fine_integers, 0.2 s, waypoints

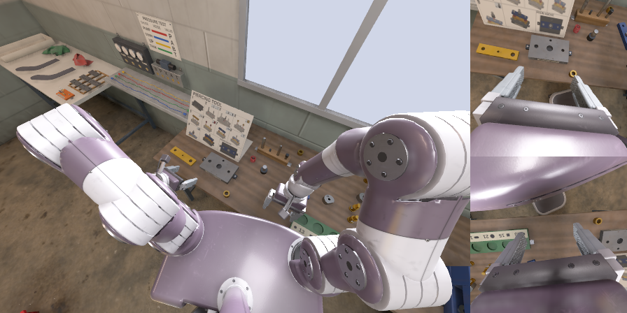R 208 -105 265, -19 13 -97, 23 97 9, 94. L 283 295 239, 63 -26 -73, -38 -92 0, 94. Base. Camera 9 16 886, 53 12 -84, 21 -98 0
20767,-10506,26450,-3251,-29114,-1633,9400,28285,29500,23881,27461,-5447,10827,9400,0,0,0

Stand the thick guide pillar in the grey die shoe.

21850,-13788,25628,3209,-29599,255,9400,28304,29507,23878,27465,-5454,10833,9400,3,3,0
